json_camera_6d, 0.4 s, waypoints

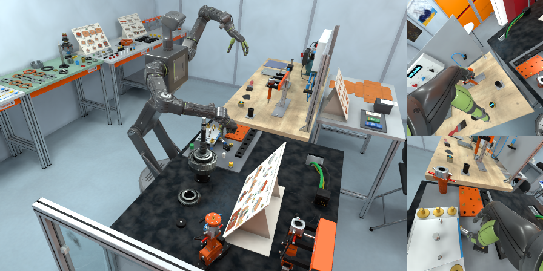R 124 -17 1693, -21 68 70, 80 -29 52, 15, tips 15 26 124, 15 68 126, 6 43 74, -10 40 66, -21 39 60. L 216 -537 1880, -3 84 54, -92 -24 32, 96, tips 15 12 123, 21 -106 124, 4 -106 125, -13 -107 122, -28 -104 102. Base. Camera 1834, 3 -84 -54
{"right": {"position": [0.124, -0.017, 1.693], "rotation": [-0.557, -0.673, 0.487, 0.805, -0.292, 0.517], "gripper": 0.015, "thumb": [0.015, 0.026, 0.124], "index": [0.015, 0.068, 0.126], "middle": [0.006, 0.043, 0.074], "ring": [-0.010, 0.040, 0.066], "little": [-0.021, 0.039, 0.060]}, "left": {"position": [0.216, -0.537, 1.880], "rotation": [-0.395, 0.485, -0.780, -0.918, -0.236, 0.318], "gripper": 0.096, "thumb": [0.015, 0.012, 0.123], "index": [0.021, -0.106, 0.124], "middle": [0.004, -0.106, 0.125], "ring": [-0.013, -0.107, 0.122], "little": [-0.028, -0.104, 0.102]}, "base": [0.000, 0.000, 0.000]}

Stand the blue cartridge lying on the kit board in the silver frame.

{"right": {"position": [0.119, 0.033, 1.731], "rotation": [-0.521, -0.759, 0.391, 0.807, -0.289, 0.515], "gripper": 0.015, "thumb": [0.015, 0.026, 0.124], "index": [0.015, 0.068, 0.126], "middle": [0.007, 0.044, 0.074], "ring": [-0.010, 0.040, 0.065], "little": [-0.021, 0.039, 0.060]}, "left": {"position": [0.215, -0.537, 1.880], "rotation": [-0.395, 0.484, -0.781, -0.918, -0.236, 0.318], "gripper": 0.096, "thumb": [0.015, 0.012, 0.123], "index": [0.021, -0.106, 0.124], "middle": [0.004, -0.106, 0.125], "ring": [-0.013, -0.107, 0.122], "little": [-0.028, -0.104, 0.102]}, "base": [0.000, 0.000, 0.000]}
